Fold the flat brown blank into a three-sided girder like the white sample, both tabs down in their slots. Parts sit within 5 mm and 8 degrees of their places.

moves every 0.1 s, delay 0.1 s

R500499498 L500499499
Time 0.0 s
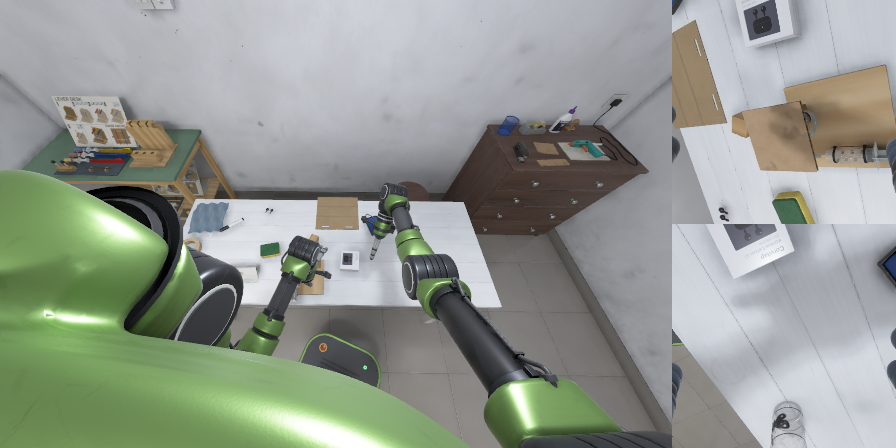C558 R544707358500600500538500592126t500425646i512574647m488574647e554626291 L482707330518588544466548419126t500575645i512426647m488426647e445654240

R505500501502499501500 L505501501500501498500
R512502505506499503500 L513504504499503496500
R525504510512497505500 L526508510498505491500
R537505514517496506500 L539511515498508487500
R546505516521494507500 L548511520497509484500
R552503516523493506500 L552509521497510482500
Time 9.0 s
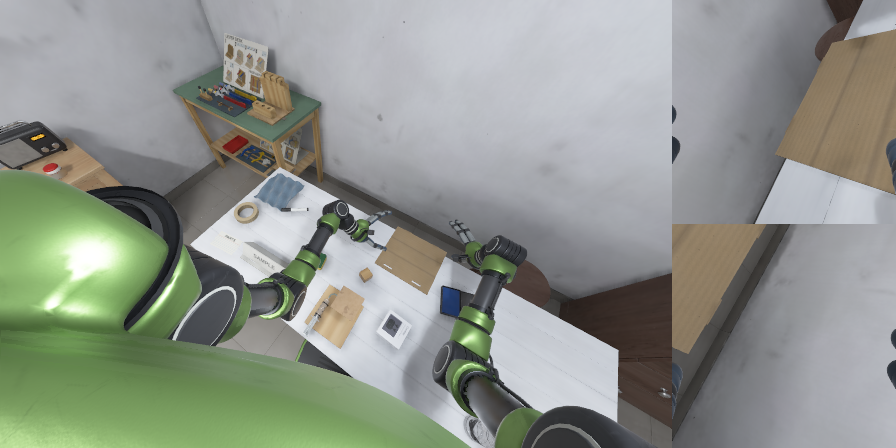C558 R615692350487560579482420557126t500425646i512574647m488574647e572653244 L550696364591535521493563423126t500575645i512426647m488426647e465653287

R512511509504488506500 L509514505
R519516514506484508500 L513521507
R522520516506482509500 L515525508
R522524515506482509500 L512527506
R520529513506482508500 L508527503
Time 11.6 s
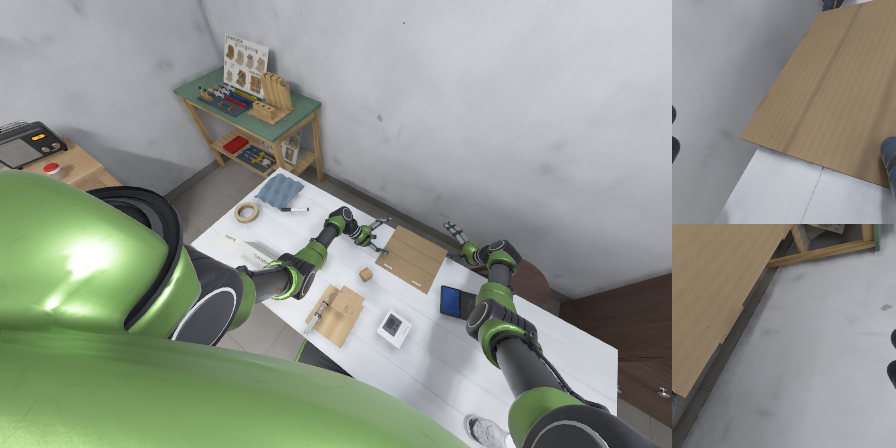C558 R621712364460545580493412547126t500425645i512574647m488574647e592639265 L556713368592534518493560420126t500572647i512426647m488426647e472648301

R505473491495521515500 Lt500517492
R503470486495521516500 Lt500517491
R501466483495521516500 Lt500517491
R500463482495521516500 Lt500517490
R498462478495521516500 Lt500518490
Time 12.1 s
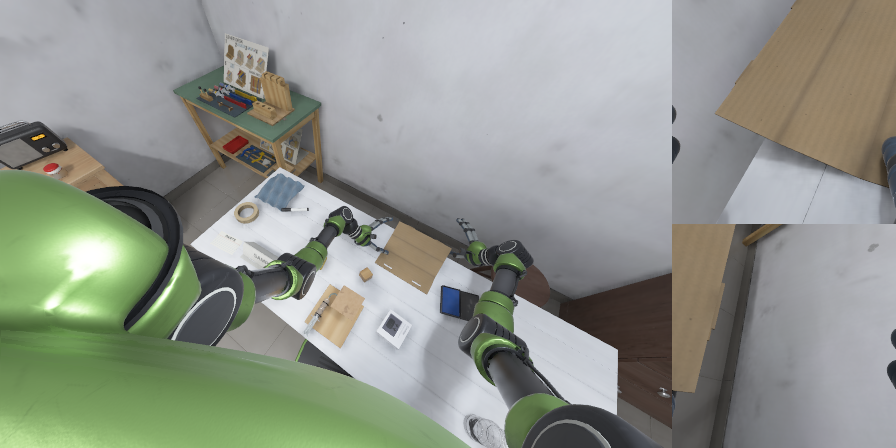C558 R623701360475545586525417550126t500425645i512574647m488574647e585646255 L556712368592534518494560420126t500573646i512426647m488426647e472648301

R495464473495521516500
R490468465495521516500 Lt500518491
R486475459495521516500
R482482453495521516500 Lt500519490
R479490450495521516500
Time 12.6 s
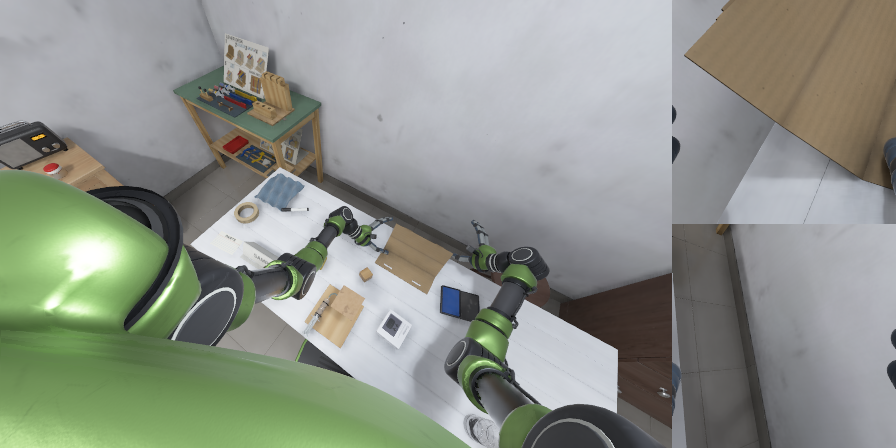C558 R622689349490547588553428545126t500425645i512574647m488574647e578652245 L556712368592534518494560420126t500574646i512426647m488426647e472648301

R478497448495521516500t500501500
R477504447495521516500 Lt500519490
R478510448495521516500
R478516450495520515500t500499500
R479519456496516511500 Lt500519489
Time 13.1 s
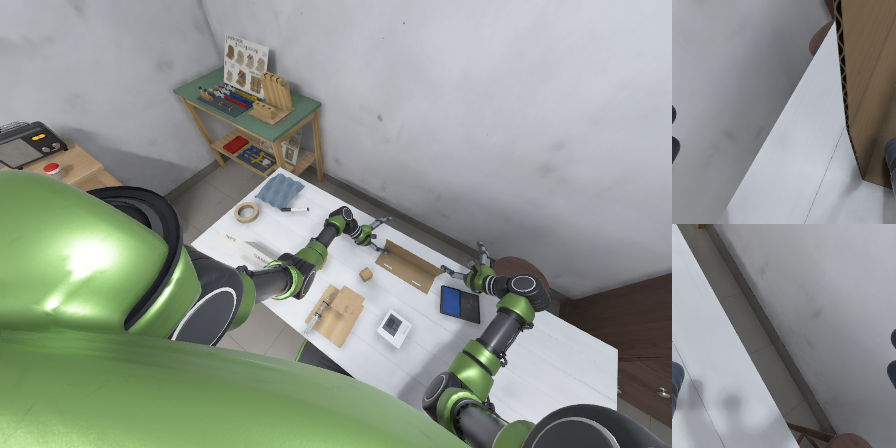C558 R614687329504553585578445530126t500426646i512574647m488574647e563657228 L556712368592534519494560420126t500574646i512426647m488426647e472648301

R480521462497510507500
R482524470t500499500 Lt500520489
R485527477499502502500t500498499
R489531484
R493533490t500496498
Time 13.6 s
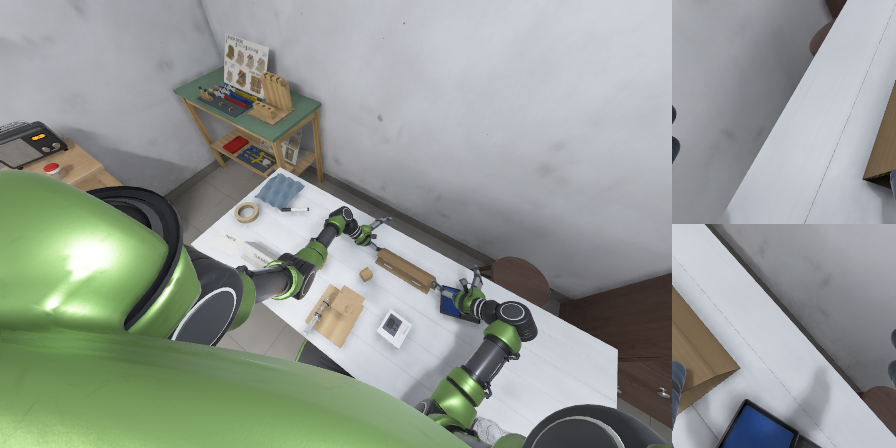C558 R607696314511556582586454520126t500428647i512574647m488574647e550657217 L556712368592534519494560420126t500574646i512426647m488426647e472648301

R499532498t500495498 Lt500521488
R504530504
R507524510t500497499 Lt500521487
R508518512t500498499 Lt500521487
R507511510
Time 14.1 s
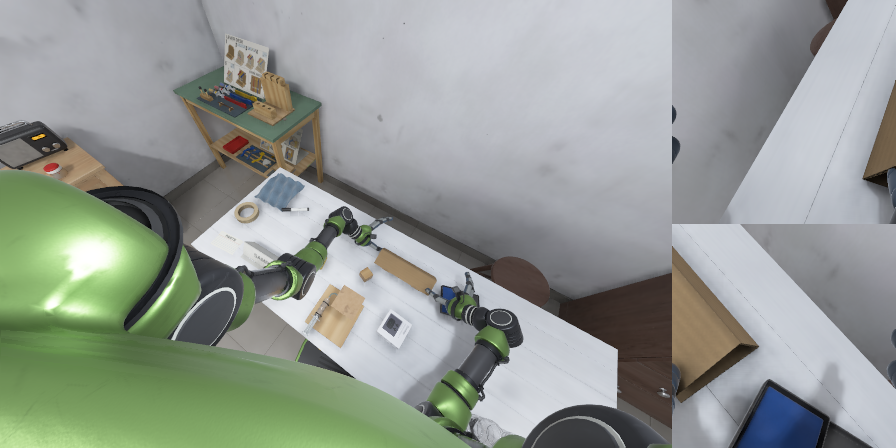C558 R606708314510557582587455520126t500423645i512574647m488574647e551657217 L556712368592534519494560420126t500574646i512426647m488426647e472648301

Lt500521487
Rt500501501 Lt500521488
Rt500502501
Rt500503501
Rt500504501 Lt500521488
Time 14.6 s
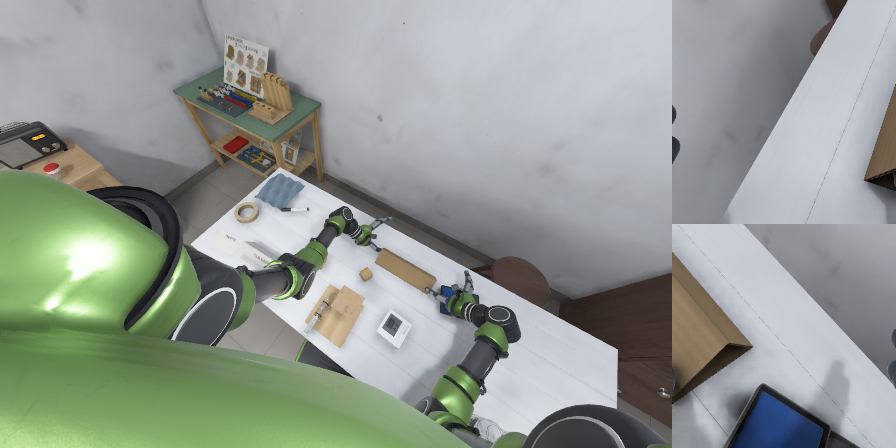C558 R607710315510557582587455521126t500422644i512574647m488574647e552657218 L556712368592534519494560421126t500575645i512426647m488426647e472648301

hold
Rt500503502
Rt500503502
hold
Rt500503501
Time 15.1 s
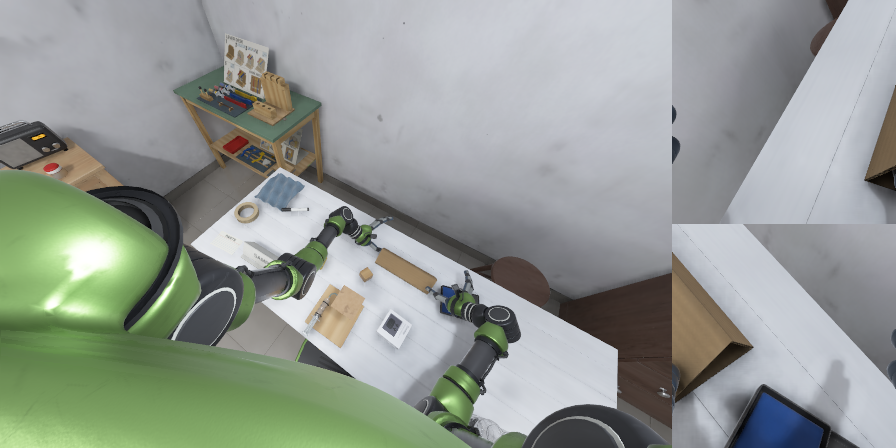C558 R607710315510557582587455521126t500424646i512574647m488574647e552657218 L556712368592534519494560421126t500575645i512426647m488426647e472648301

hold
hold
hold
R500502501 Lt500521489
R501504502 Lt500520489
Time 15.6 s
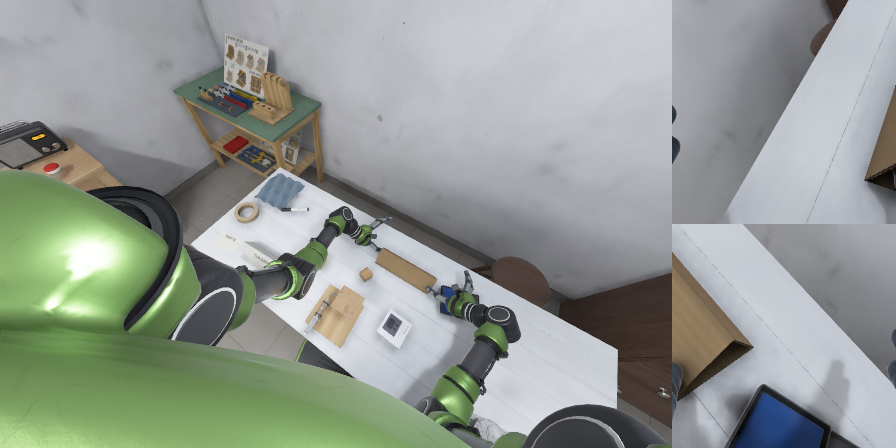C558 R607710315510557582587455521126t500425646i512574647m488574647e552657218 L556712368592534519494560420126t500575645i512426647m488426647e472648301

R502505504
R504505506
R505504507t500501500
R505503507
R504503506
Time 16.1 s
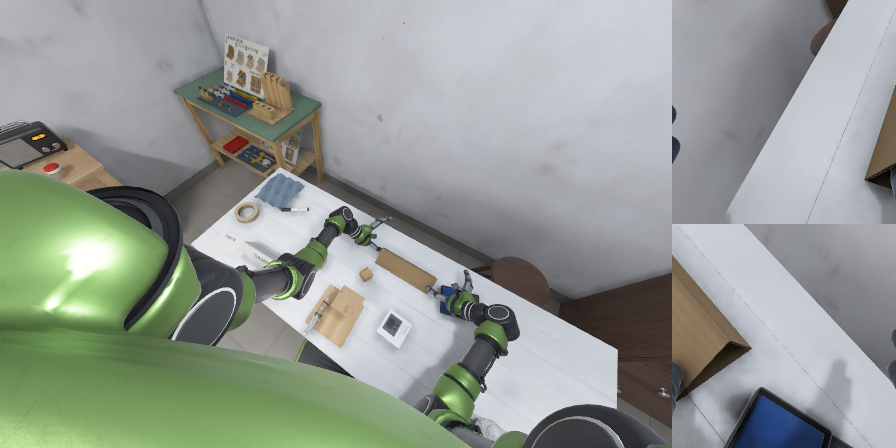C558 R608711317510557582587455521126t500425645i512574647m488574647e554657220 L556712368592534519494560421126t500575646i512426647m488426647e472648301

R504503505
R503504504
R502505503
hold
Rt500503502
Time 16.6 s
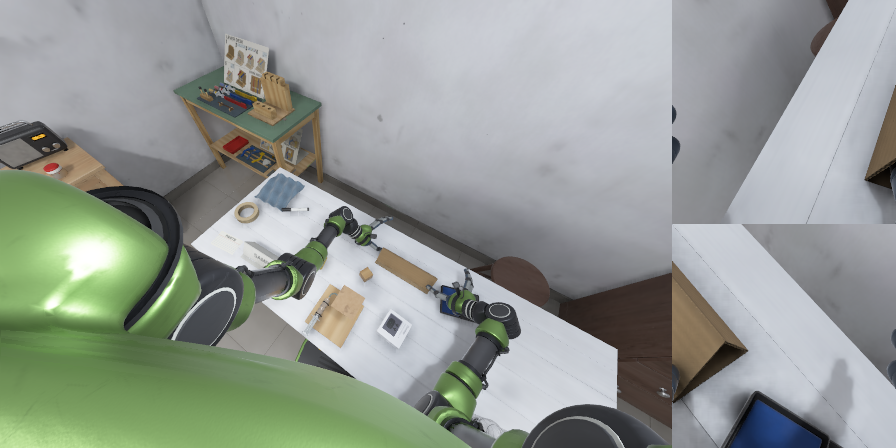C558 R609711318509557581587456521126t500424645i512574647m488574647e555657221 L556712369592533519495561421126t500575646i512426647m488426647e472648301

R502505502
Rt500504502
hold
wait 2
R501501502t500505502
R500499501
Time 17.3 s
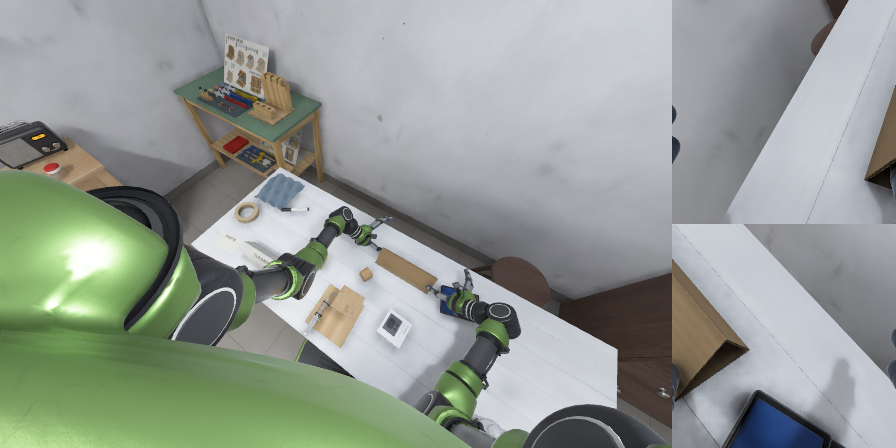C558 R609712318508557581588457521126t500424645i512574647m488574647e556657221 L556712369592533519495561421126t500575646i512426647m488426647e472648301

R501500502 Lt500520488
hold
R502501502
hold
R502503502
R502504502t500502501
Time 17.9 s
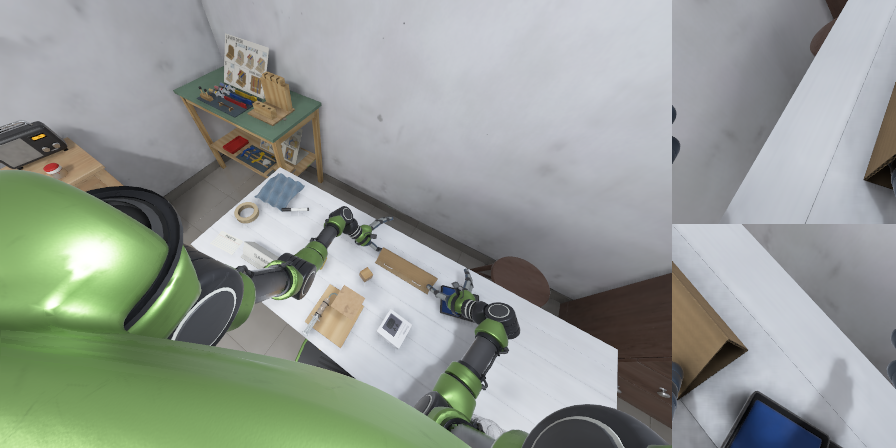C558 R609711318510557581587455521126t500426646i512574647m488574647e555657221 L556712368592534519494560420126t500575646i512426647m488426647e472648301

Lt500520488
hold
hold
Lt500521488
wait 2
R499500499 L499510497
R497497496 L500507498
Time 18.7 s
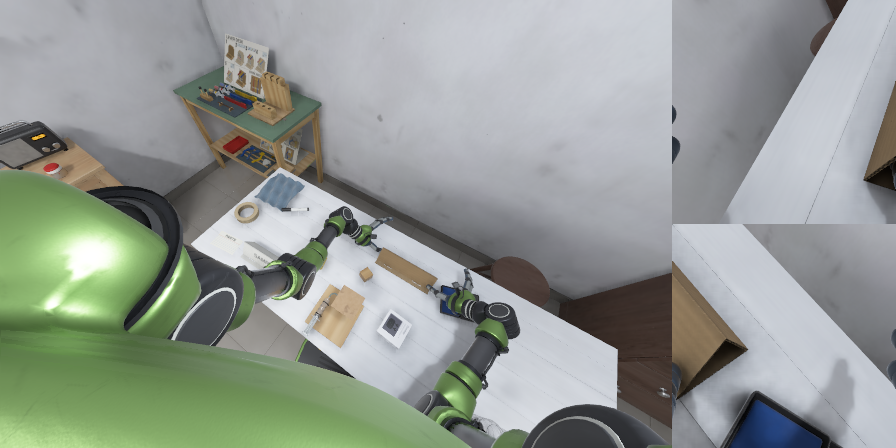C558 R609712318509557582587456521126t500425646i512574647m488574647e555657221 L556712368592534519494561421126t500575645i512426647m488426647e472648301

R496496494 L500504498t500521488
R495495493 L500503498
R494492492t500500499 L499502497
R493489490t500498499 L499501497t500517491
R493486489 L499500497t500515492
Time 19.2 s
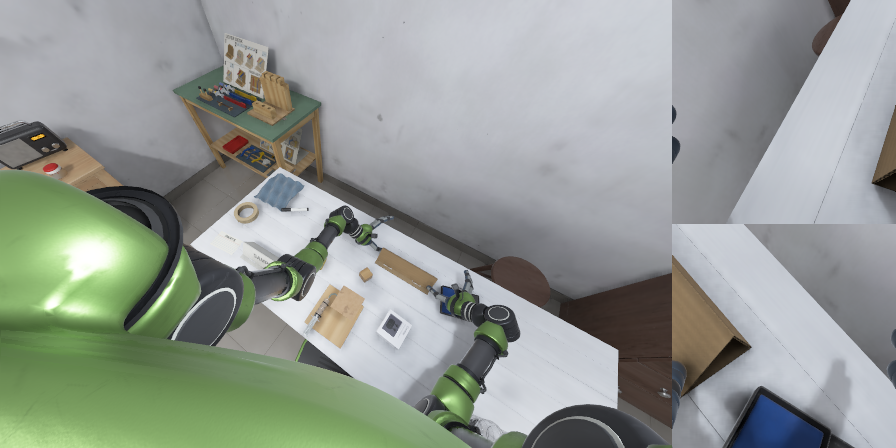C558 R607710315510557581587455521126t500427646i512574647m488574647e552657218 L556711368592534520494562421126t500580643i512426647m488426647e471648299

R493483489 L499500498t500510494
R494479490 L499500498t500507495
R494476490 L499499499t500504497
R496474491 L499498499t500501499
R497473492 L499497499t500498501
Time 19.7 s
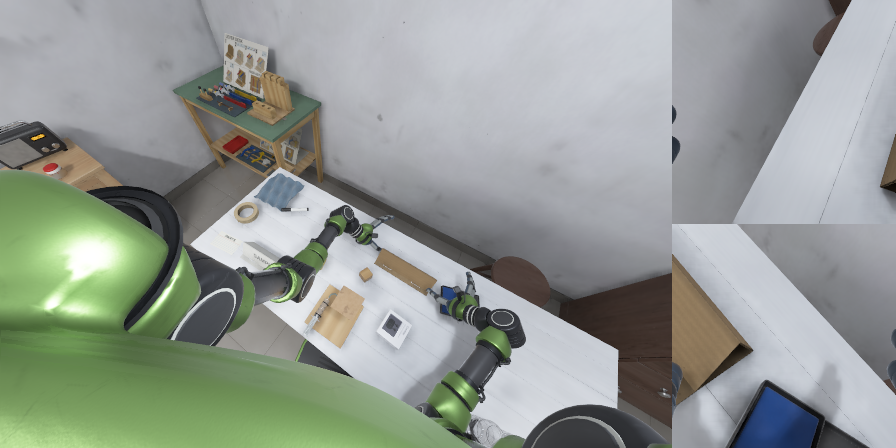C558 R605702311511557581587455520126t500425646i512574647m488574647e547656214 L557710368592534520494563422126t500587639i512426647m488426647e471649298

R498473493 L498496499t500496502
R499473494 L496495500t500492504
R501475495 L489495502t500491505
R501477496 L482494504t500492504
R501479496 L474493506
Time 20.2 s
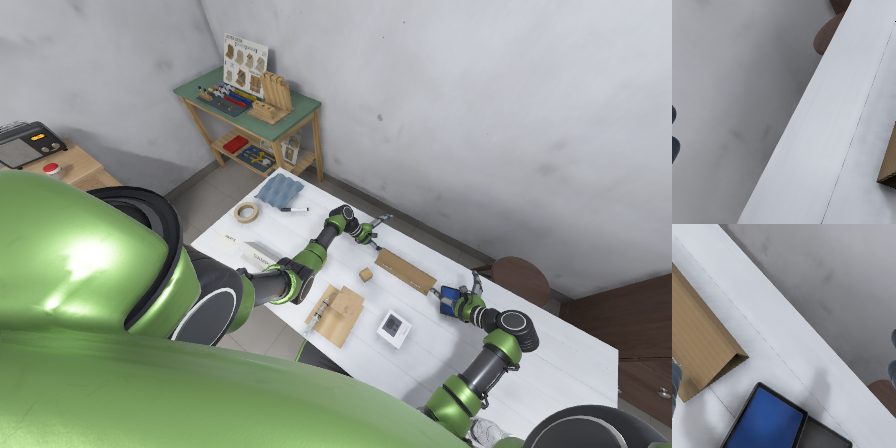C558 R604692308511557581587455520126t500425646i512574647m488574647e546656213 L555709368592534520493564423126t500579644i512426647m488426647e469650297

R501481497 L470489508
R501481497 L471479505
R501482497 L476468502
R500487497 L482455498
L488447496
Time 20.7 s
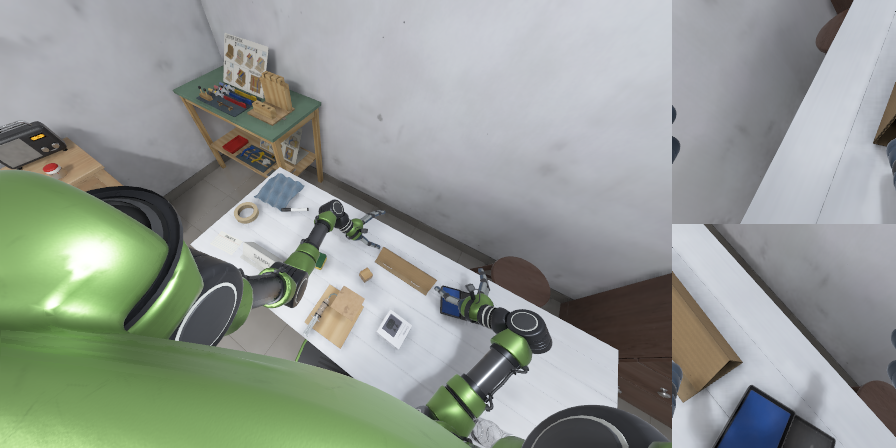C558 R605685307511557581587455521126t500425646i512574647m488574647e546656214 L545701371592534520493564423126t500575645i512426647m488426647e465652293

L491447495
R500499499 L493453496
L495468497
hold
hold
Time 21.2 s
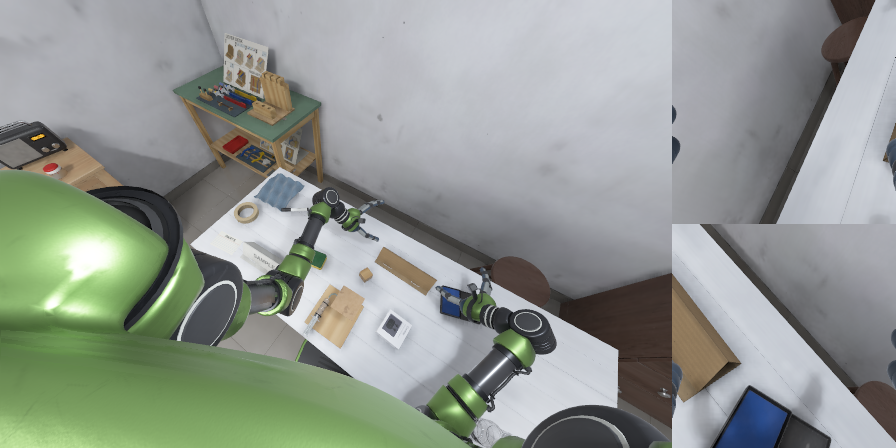C558 R605684307511557582587455520126t500425646i512574647m488574647e546656214 L541684370592535521493564423126t500575645i512426647m488426647e463653290

hold
hold
hold
hold
hold
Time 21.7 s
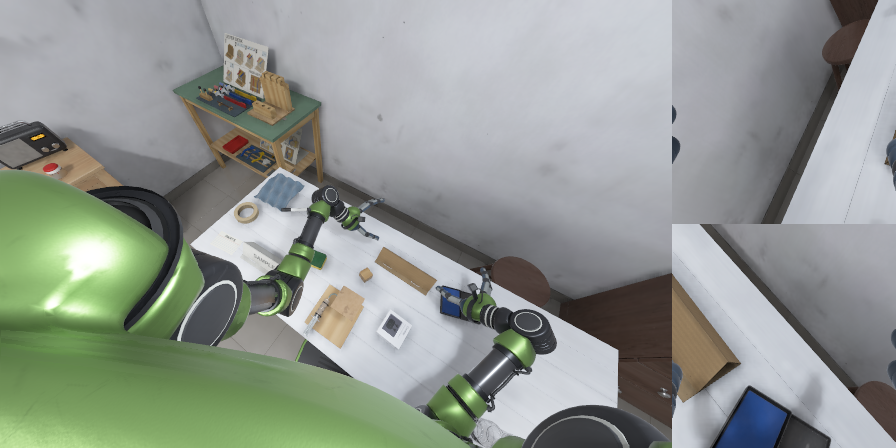C558 R605684307510557582587455520126t500425646i512574647m488574647e546656214 L541683369592534520493564423126t500575645i512426647m488426647e463653290

hold
hold
hold
hold
hold
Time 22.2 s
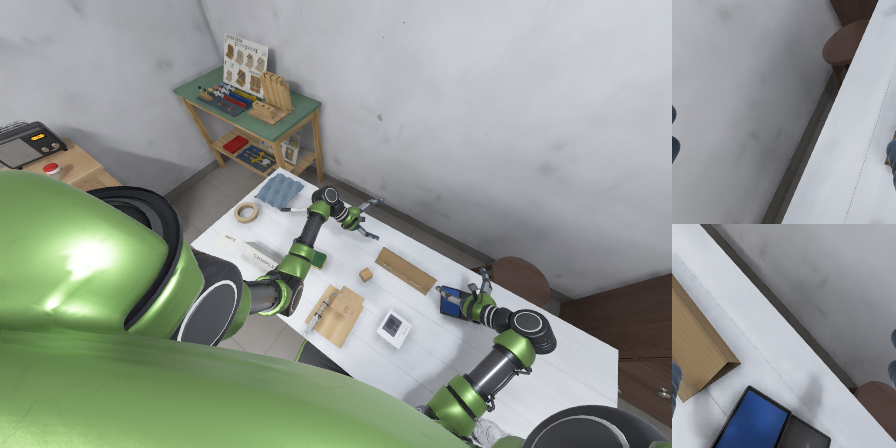C558 R605684307510557582587455520126t500425646i512574647m488574647e546656214 L541683369592534520493564423126t500575645i512426647m488426647e463653290

done
